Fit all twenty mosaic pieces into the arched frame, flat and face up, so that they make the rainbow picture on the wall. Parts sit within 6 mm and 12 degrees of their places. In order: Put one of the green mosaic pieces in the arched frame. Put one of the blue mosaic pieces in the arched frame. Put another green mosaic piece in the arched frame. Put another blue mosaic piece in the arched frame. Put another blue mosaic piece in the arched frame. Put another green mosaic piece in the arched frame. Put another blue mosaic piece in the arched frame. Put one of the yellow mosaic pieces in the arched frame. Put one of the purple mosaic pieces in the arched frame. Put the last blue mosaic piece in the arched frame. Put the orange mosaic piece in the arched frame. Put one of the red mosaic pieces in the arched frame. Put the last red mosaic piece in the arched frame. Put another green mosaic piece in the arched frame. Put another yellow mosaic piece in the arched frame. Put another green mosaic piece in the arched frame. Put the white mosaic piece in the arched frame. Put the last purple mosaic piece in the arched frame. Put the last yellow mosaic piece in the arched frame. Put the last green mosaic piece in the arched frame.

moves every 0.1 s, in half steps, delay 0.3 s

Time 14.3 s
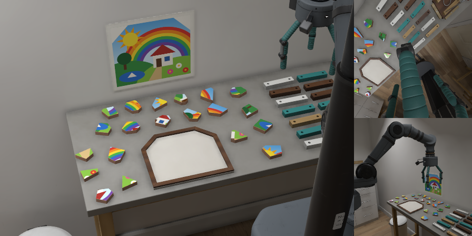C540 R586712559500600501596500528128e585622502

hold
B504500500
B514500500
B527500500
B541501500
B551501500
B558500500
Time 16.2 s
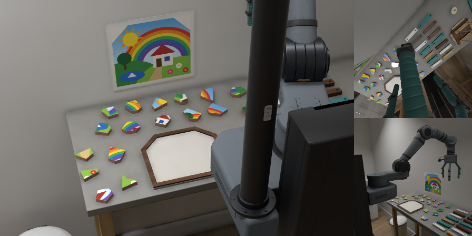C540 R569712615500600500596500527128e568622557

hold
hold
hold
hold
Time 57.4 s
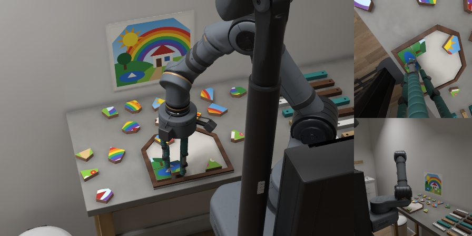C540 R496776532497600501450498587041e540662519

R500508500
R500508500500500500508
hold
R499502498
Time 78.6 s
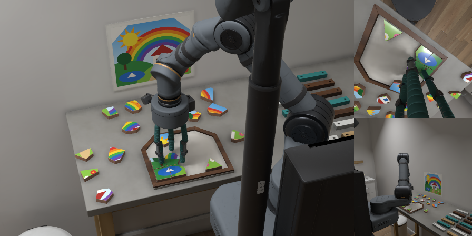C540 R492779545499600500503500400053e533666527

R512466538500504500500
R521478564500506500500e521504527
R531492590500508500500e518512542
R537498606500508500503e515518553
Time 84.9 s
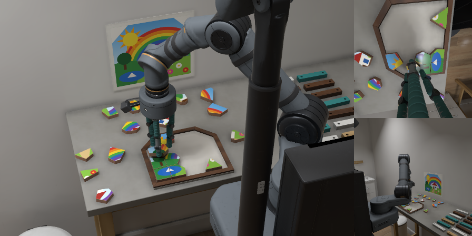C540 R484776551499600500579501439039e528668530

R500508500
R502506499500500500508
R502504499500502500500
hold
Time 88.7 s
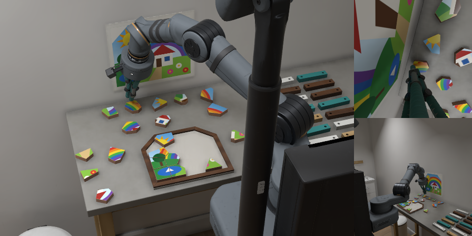C540 R459777612480595526594525478004e515690554

R500508500
R502506496
R505502488
R510502475
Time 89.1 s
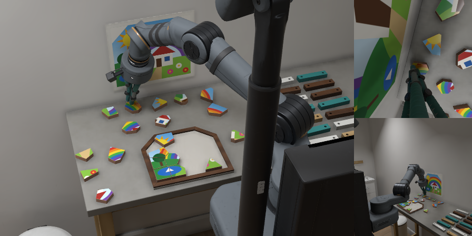C540 R459780612481595526594525478004e515692555

R517502464
R518502460
R513502470
R507498483
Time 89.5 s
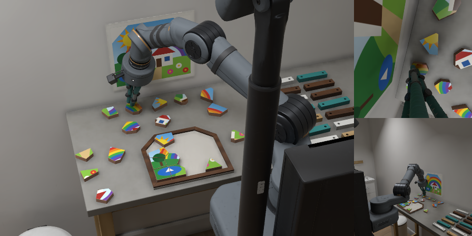C540 R460781610480595526594526478004e516690553

R503490495
R500480497497498497540
R500472497492498494540
R499476496485500489540
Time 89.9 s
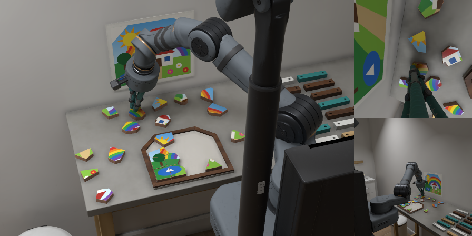C540 R463781603480594526594526478004e519686550

R502488493480500483540
R501502489477500480540
R501508489476500481535
R501510492481500485500
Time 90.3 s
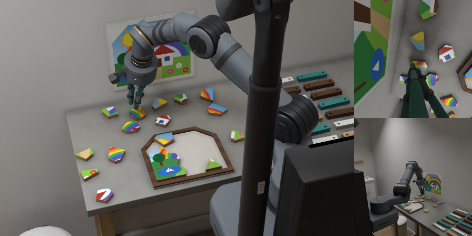C540 R463775602484597520595520477017e517685551

R502508493488502489500
R500506494492502494500
hold
hold
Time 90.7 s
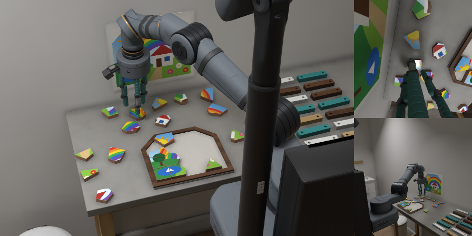C540 R463776600497600504597504476052e507694555

hold
R502508499
R502516499
R501520502
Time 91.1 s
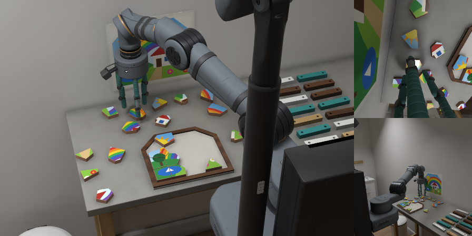C540 R463777599500600500597501475060e504698556

R501516502
R500510500
R500506500500500500460
R500504500500500500460
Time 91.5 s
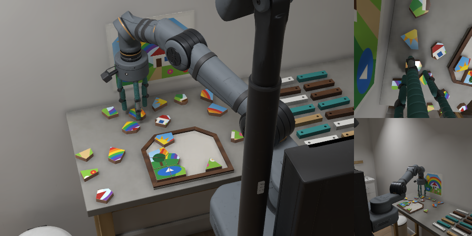C540 R464780599500600500597500475060e504698556

R500502500500500500460
R500498500500500500460
R500498500500500500490
R500500500500500500490
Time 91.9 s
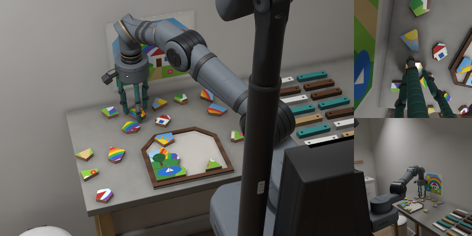C540 R464782599500600500597500475055e504699557

R500500500500500500490
hold
R500496500
R500486500
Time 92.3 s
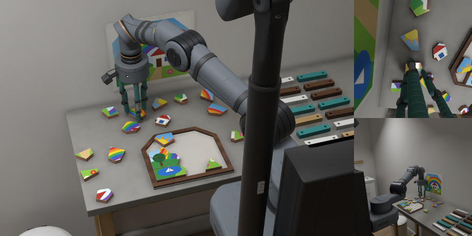C540 R464782599500600500597500475048e504699557

R500472500
R502460496500496500500
R508456491500488500500
R519466476500474500500
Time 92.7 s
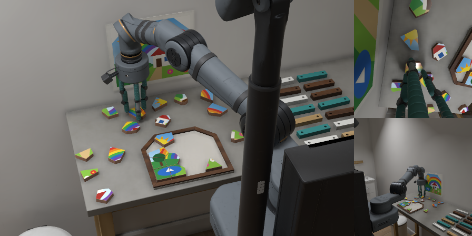C540 R464781599500600500597500475048e504699556

R530482461500458500500
R538492446499440498500e547446472
R545498436499430498500e555450468
R549500431499426498500
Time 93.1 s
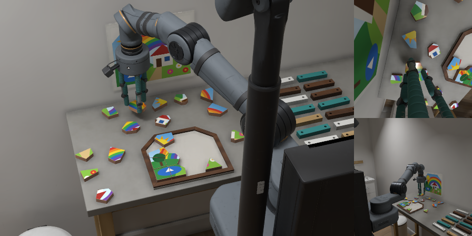C540 R465772597499600501599501485048e507691554

R550500430497424500500
R549500428496422498500
R549500431497422497500
R549502431499424498500
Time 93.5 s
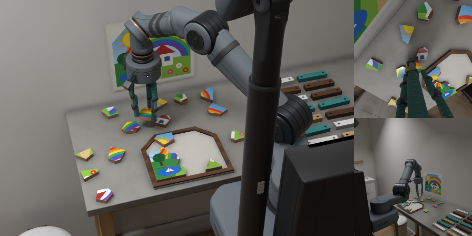C540 R474772585499600502594500534048e518679547

R549504431499426498500
R545510439499432498500
R538514449497440497500
R527514464497458497500
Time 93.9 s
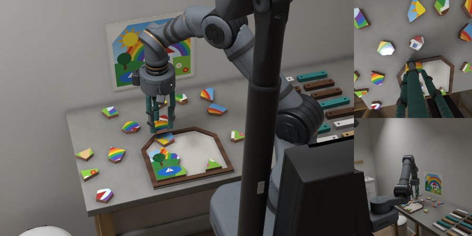C540 R485772569499600501560499580048e528670539

R514510477499476498500
R506504489498488501500
hold
hold
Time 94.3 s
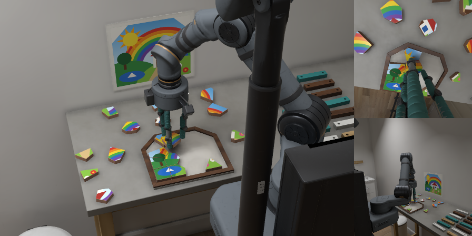C540 R493774558500600501520499598048e534666533

hold
R500502500
R503504500
R503508500
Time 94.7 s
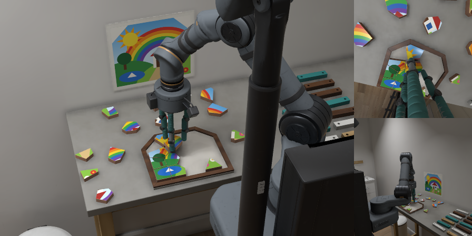C540 R494775557499600500514500599048e535665532

R500508500
R500508500
R500508500
R500510500
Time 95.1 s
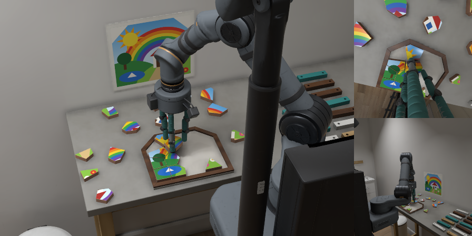C540 R494776557499600500514500599048e535666533

R500510500
R500508500500500500508
R499504498
hold
